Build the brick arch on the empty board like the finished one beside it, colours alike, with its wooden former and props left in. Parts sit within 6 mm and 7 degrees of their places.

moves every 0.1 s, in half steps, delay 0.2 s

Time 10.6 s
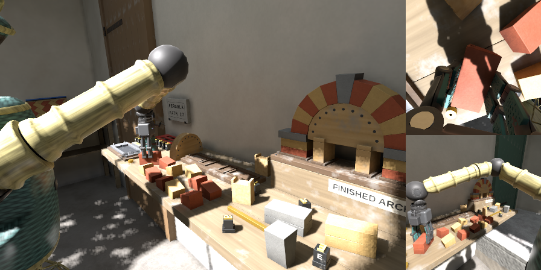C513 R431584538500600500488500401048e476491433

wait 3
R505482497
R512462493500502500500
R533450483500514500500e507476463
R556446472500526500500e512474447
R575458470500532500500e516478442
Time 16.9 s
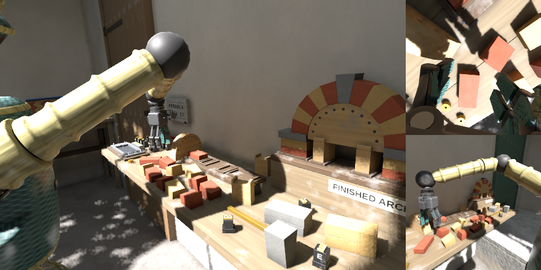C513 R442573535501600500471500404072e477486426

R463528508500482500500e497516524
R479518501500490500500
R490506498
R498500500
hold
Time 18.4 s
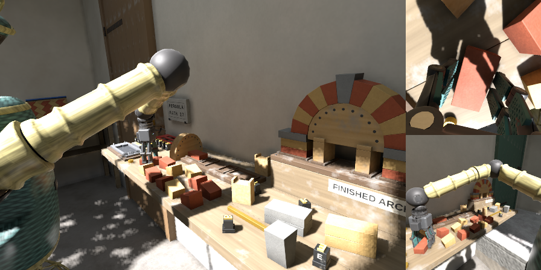C513 R431590538500600500484500401061e477494434

R500500500500500500475
hold
hold
hold
hold
hold
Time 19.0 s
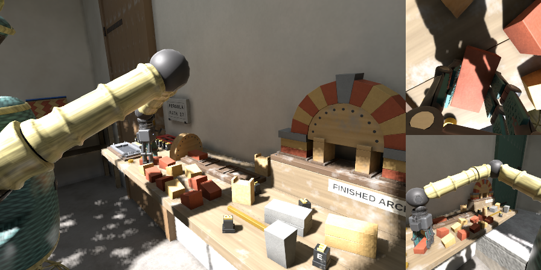C513 R431590538500600500484500401048e477494434

R500480500
R502460499
R510440494e499476477
R522434485e506478466
R548442470500506500500e514478448
R570458455500514500500e524484434
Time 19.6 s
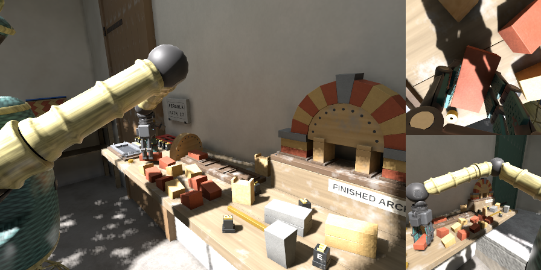C513 R432581537500600500484500401048e477489430

R584474446500518500500e528490424
R587486444500520500500e525494426
R587494442498522500500e525498428
R587498442498522500500e523500429
R590502441500522500500e521502429
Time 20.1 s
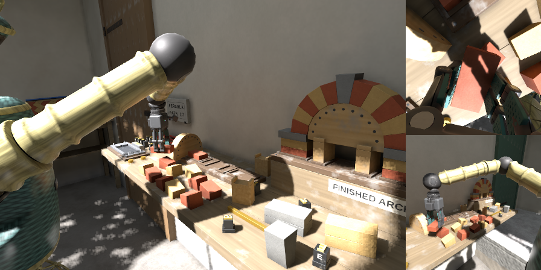C513 R453573524500600501470501405048e484486410

R589502443500522500500e518504430
R587504442498522500500e515506434
R585506442499522498500e515508436
R588506440500522498500e513510435
R588504440500522500500e511510437
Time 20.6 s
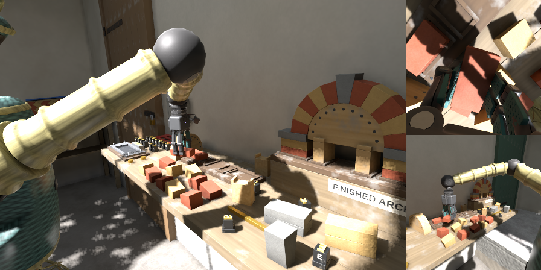C513 R477575508500600500450500413048e489488390

R588506440500522500500e510512441
R585508444500522500500e509512445
R585508442498522500500e506512448
R586508440499522498500e505512450
R586508440500522498500e505514452
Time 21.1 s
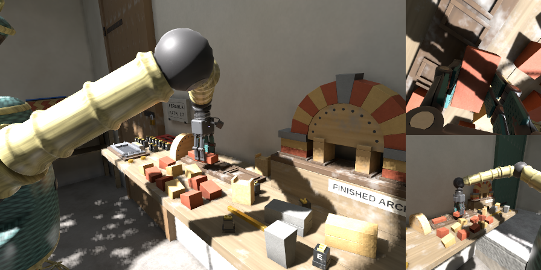C513 R501577492499600500433500426048e492492374

R583508441500520500500e504514458
R578508446498520500500e502514464
R571508453499516498500
R551506467500510498500
R532504479
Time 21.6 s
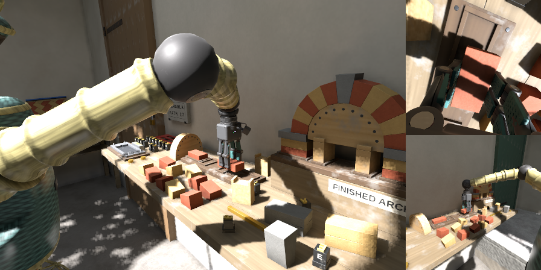C513 R524580476500600500420500440048e493496363

R514500491
R504498499
hold
hold
hold
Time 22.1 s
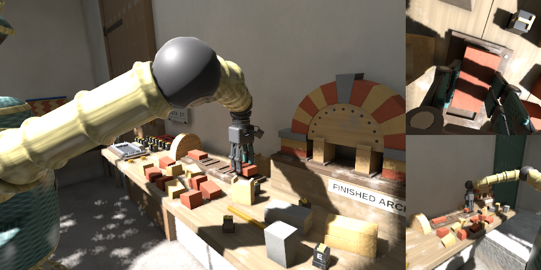C513 R531581472500600500418500443048e493497361

hold
hold
R498496501
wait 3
R498506501
R495516503
R498516501
R500512500
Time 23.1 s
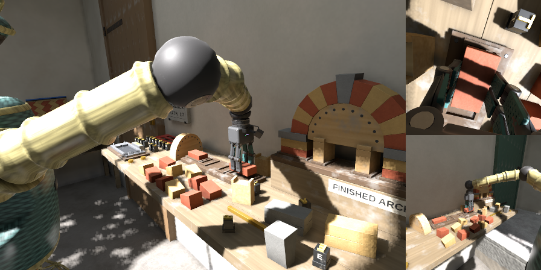C513 R530582472500600500418500442048e493497361

R500510500e504512499
R498510501
hold
hold
R500500500500500500514
